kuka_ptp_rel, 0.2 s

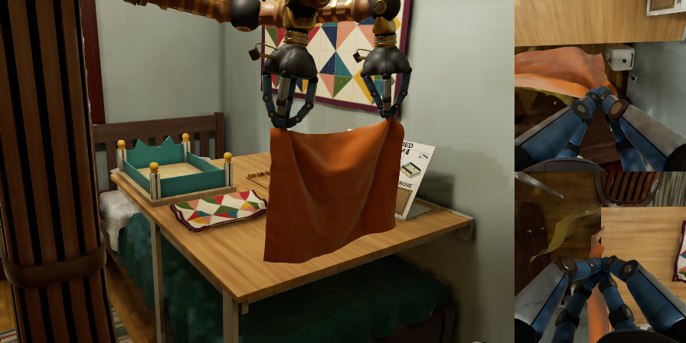R joints 63 93 -105 140 90 -80 31, 405 -241 454, -17 0 -99, 70 71 -12, 0, tips 0 -9 178, 9 1 180, -4 5 181, -16 2 176. L joints -11 77 -76 56 62 -90 -71, 769 -241 455, 17 1 -99, 70 71 12, 4, tips 0 6 182, 6 -6 182, -1 -17 179, -11 0 181. Torso joints 653. Base. Camera -214 -1116 645, 51 81 -29, 85 -53 2

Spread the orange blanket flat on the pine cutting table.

R: PTP_REL {A1 2.04, A2 0.32, A3 -0.21, A4 0.22, A5 -0.09, A6 0.03, A7 -1.85}
L: PTP_REL {A1 -2.07, A2 0.41, A3 0.31, A4 -2.94, A5 0.04, A6 0.60, A7 -0.69}
L: GRIP(0.0)
